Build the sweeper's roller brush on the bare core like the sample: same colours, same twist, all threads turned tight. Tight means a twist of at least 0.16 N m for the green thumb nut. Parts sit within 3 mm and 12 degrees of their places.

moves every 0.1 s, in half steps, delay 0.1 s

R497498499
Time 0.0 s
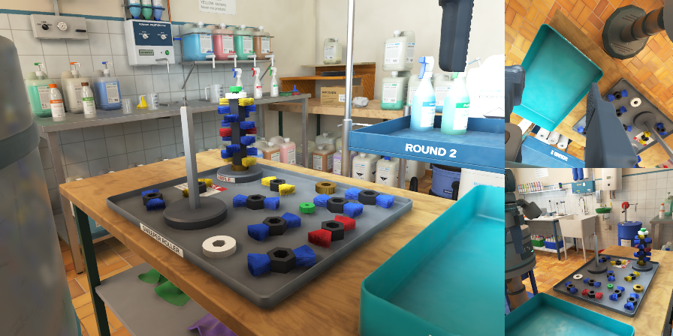C516 R540501320499600499409499541090e483363301

R497502499
R497514499e503518501
R497530499e500534500
R496544500e503548501
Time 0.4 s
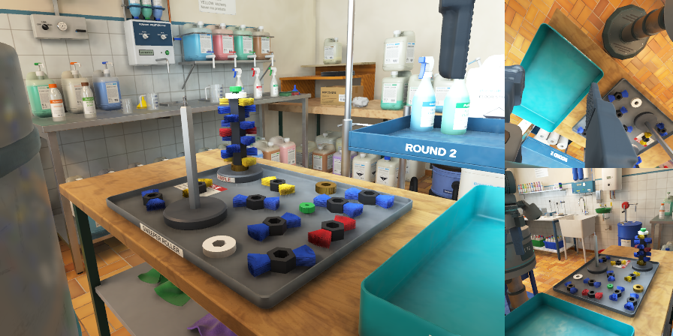C516 R540503320499600499409499541090e483364302

R497552499e508550503
R497548499e505548502
R497542499e503546501
R497538499e500544500
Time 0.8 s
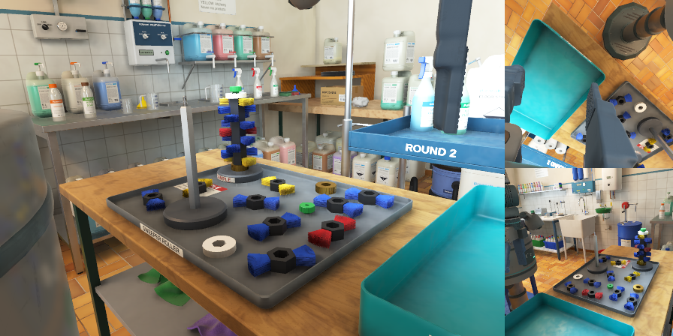C516 R540514320499600499409499541090e484374302

R497542499e503544501
R497542499e503544501
R497536499e500542500
R497524499e492536497
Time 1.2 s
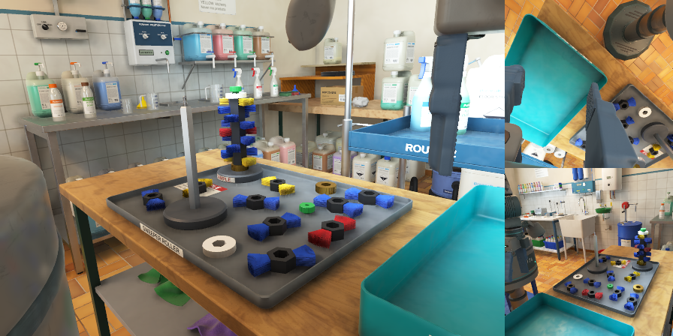C516 R540523320499600499409499541090e484383302

hold
hold
hold
hold
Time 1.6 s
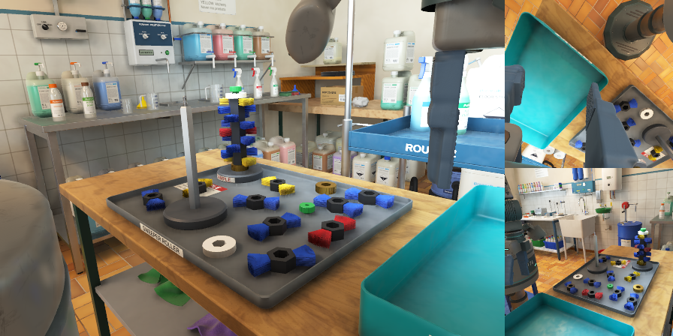C516 R540525320499600500409499541090e482387301

hold
E502503
E513521
E531551
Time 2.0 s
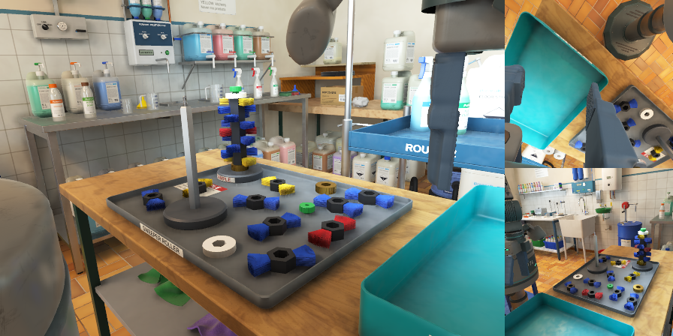C516 R540525320499600499409499541090e483387301

E552586
E568612
E574622
E569612
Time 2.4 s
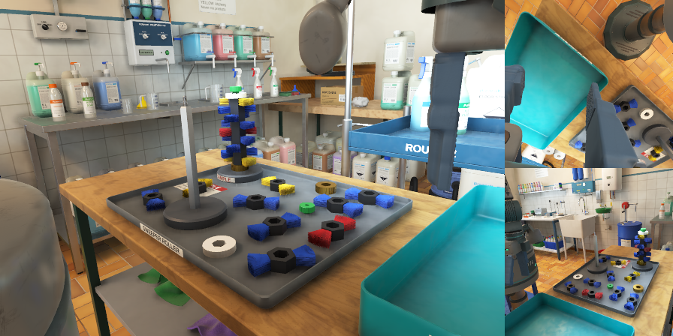C516 R540525320499600499409499541090e483387301

E552584
hold
hold
hold
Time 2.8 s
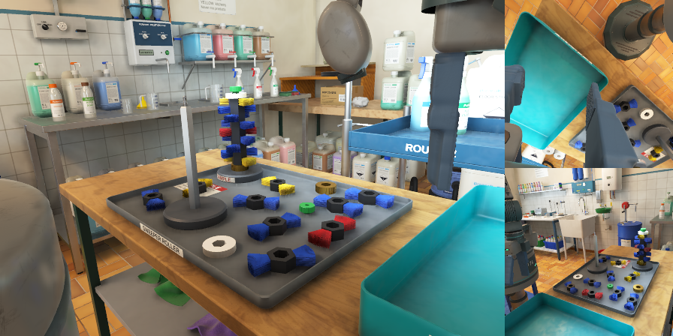C516 R540525320499600499409499541090e483387301

hold
hold
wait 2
R497506523499500494469
R499516551499500487500
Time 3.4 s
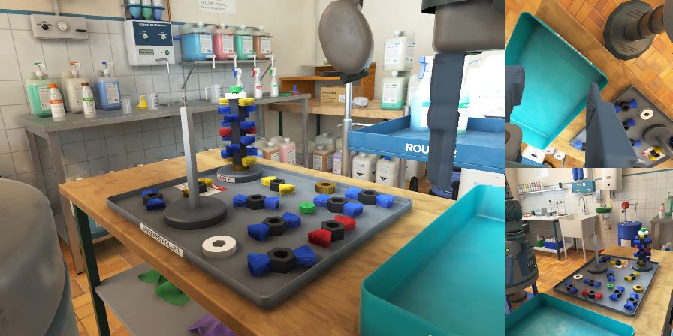C516 R540525320499600499409499541090e483387301

R502524581500498480500
R504526597501498478500
R501526605505498478500
R497524611511498480500
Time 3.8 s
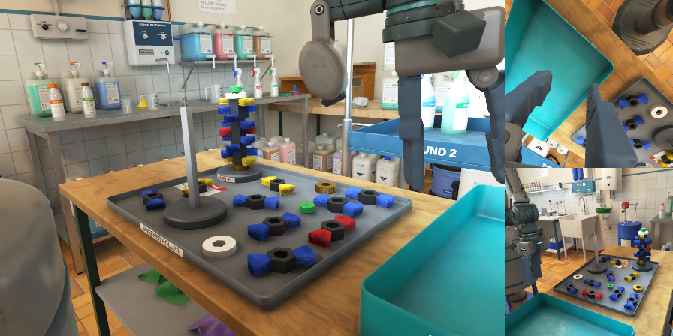C516 R541530335511599499409510541059e483389310

R492520612514496483500
R490520613516494487500
R486522612517494489500
R485522612518494491500
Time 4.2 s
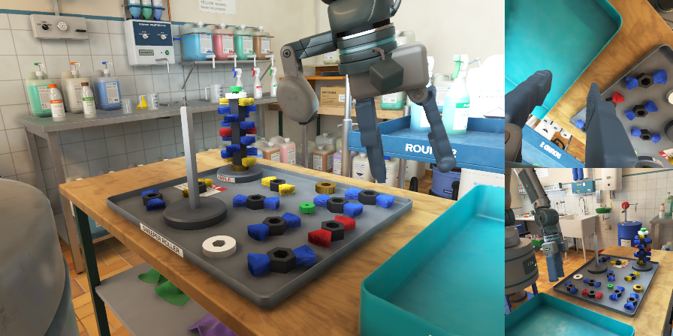C516 R540535358523597506410518539059e482394322

R486522613519494493500
R487522612519494495500
R490522612521494494500
R492520613521496494500
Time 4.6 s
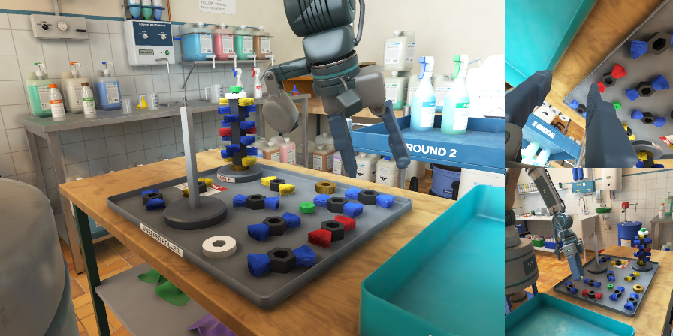C516 R538541381527594519409519538059e482400333

R493520613524498496500
R494520612524498496500
R496520611526498495500
R495520614527500497500
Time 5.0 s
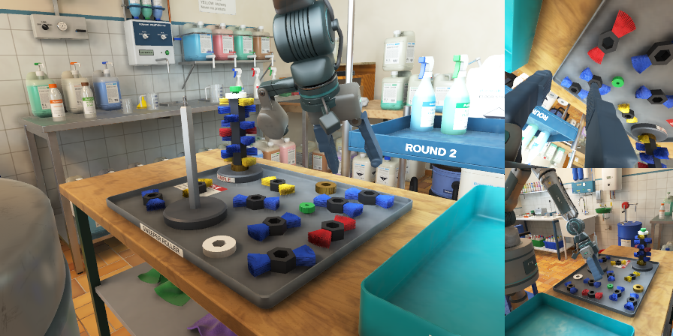C516 R537546405530590533409516539059e483408343

R493520615527500499500
R492518613527500499500
R489518609530500500500
R485516602529498502500
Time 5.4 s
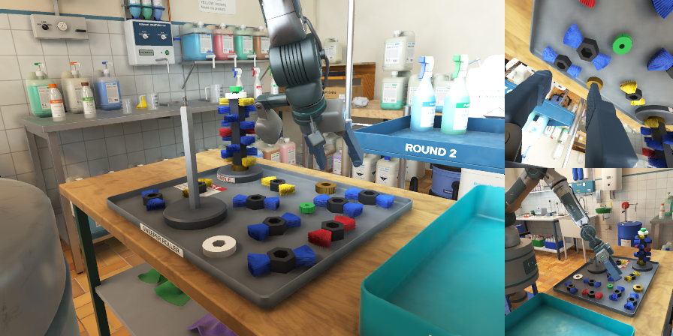C516 R536550429531582548409509541059e483419353

R487512581523498504500
R488508555517498504500
R494502527
R499498507504500500500
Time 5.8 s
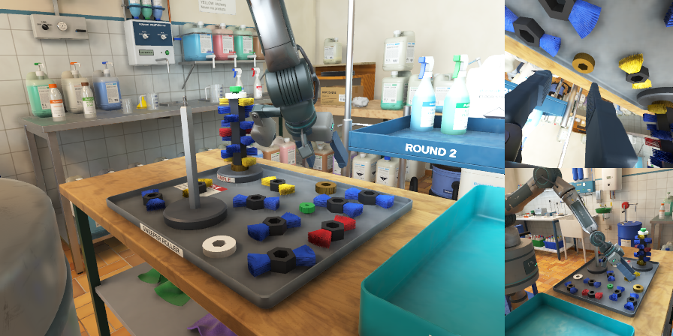C516 R533554446528574561409501541059e483429360

hold
R498498496
R500500500
R503514512
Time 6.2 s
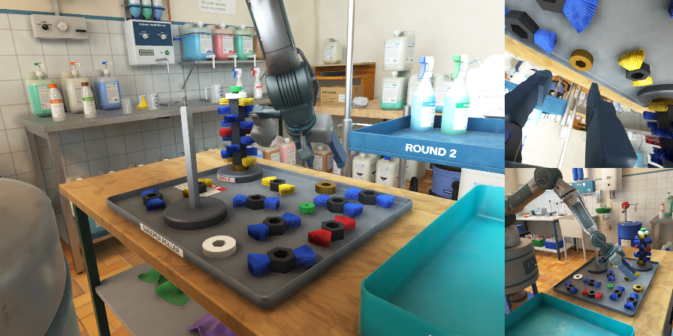C516 R533554447528573562409500542059e483430360

R510530522
R511544530
R512550527
R506548517
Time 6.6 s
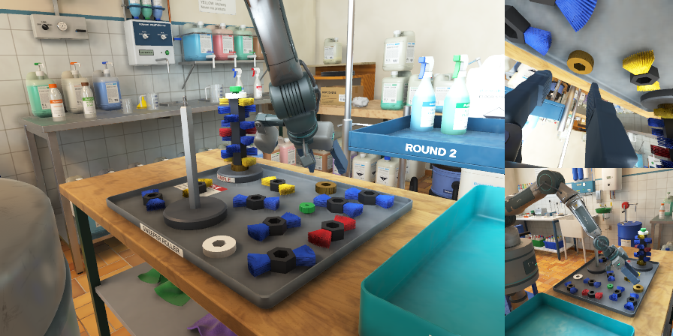C516 R535560452528573562409500541059e484437363

R502540505
R497528499
R499520498
R497510499
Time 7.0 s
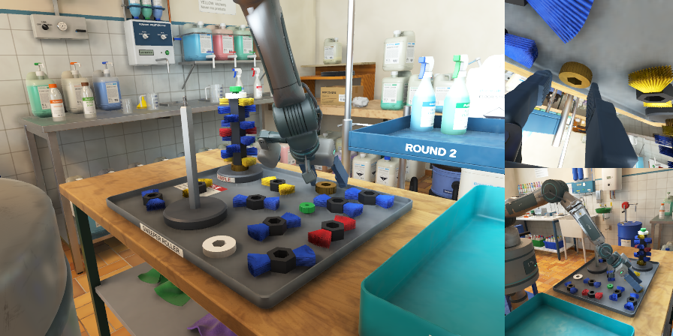C516 R537569454528573562409500541059e486445366

hold
hold
hold
hold
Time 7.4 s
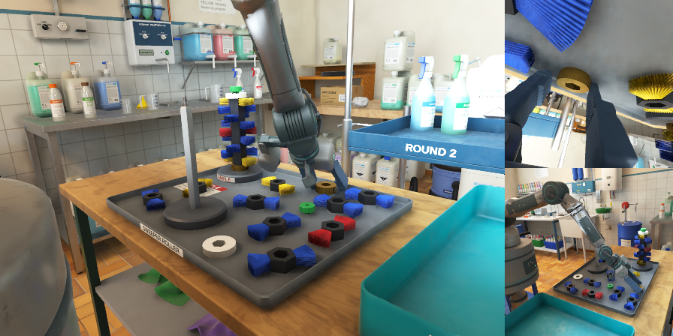C516 R536571454528573562409500541059e486447366

hold
R497496497
R497494497
R497494497
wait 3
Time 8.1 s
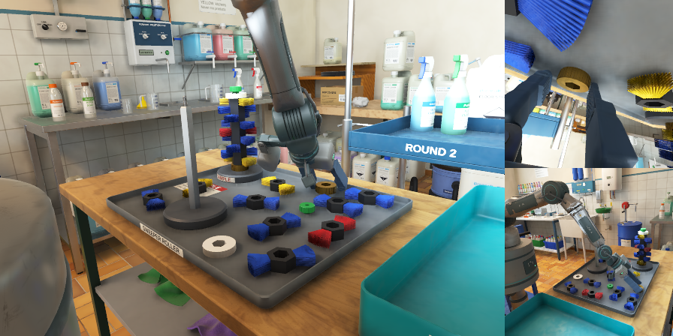C516 R536571454528573562409500541059e486446366

R497496499500500500460
R497496499500500500460
R497496499502500499460
R497498499502500499460
R497498497500500500490
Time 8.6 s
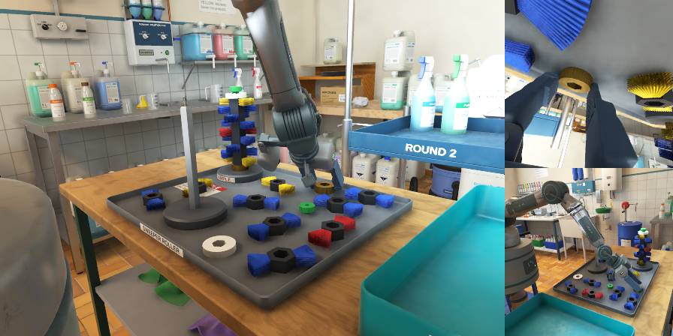C516 R536571454528573562409500541049e486446366

R497498499500500500490
R497484499500500500490
R497460499
R494436496
